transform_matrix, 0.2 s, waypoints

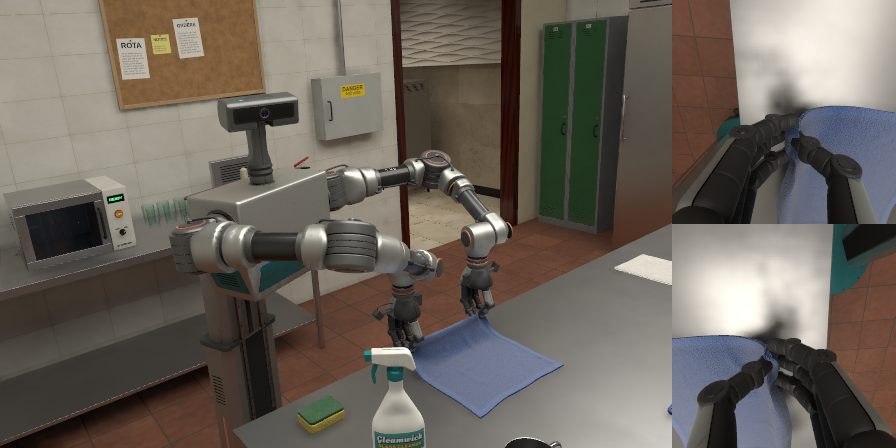R 387 120 63, 1 0 -100, -93 36 -1, 3, tips 0 -21 143, 23 -8 142, 0 0 146, -23 -7 143. L 486 378 64, 0 0 -100, 93 -37 0, 2, tips 0 15 144, 23 6 143, 0 -5 148, -23 5 144. Base. Camera 1024 -1034 821, -56 77 -30, 82 56 -8
right matrix: -0.360 -0.933 0.007 0.387 -0.933 0.360 0.001 0.120 -0.004 -0.006 -1.000 0.063; gripper: 0.003; thumb: 0.000 -0.021 0.143; index: 0.023 -0.008 0.142; middle: 0.000 0.000 0.146; ring: -0.023 -0.007 0.143
left matrix: 0.366 0.931 0.001 0.486 0.931 -0.366 -0.002 0.378 -0.002 0.001 -1.000 0.064; gripper: 0.002; thumb: 0.000 0.015 0.144; index: 0.023 0.006 0.143; middle: 0.000 -0.005 0.148; ring: -0.023 0.005 0.144
base: 0.000 0.000 0.000

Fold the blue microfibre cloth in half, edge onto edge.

right matrix: -0.361 -0.933 0.005 0.418 -0.933 0.361 0.000 0.107 -0.002 -0.004 -1.000 0.088; gripper: 0.000; thumb: 0.000 -0.010 0.139; index: 0.023 -0.007 0.143; middle: 0.000 -0.008 0.142; ring: -0.023 -0.009 0.142
left matrix: 0.366 0.931 -0.002 0.516 0.931 -0.366 -0.001 0.365 -0.002 -0.002 -1.000 0.089; gripper: 0.000; thumb: 0.000 0.000 0.137; index: 0.023 0.007 0.142; middle: 0.000 0.008 0.142; ring: -0.023 0.008 0.142
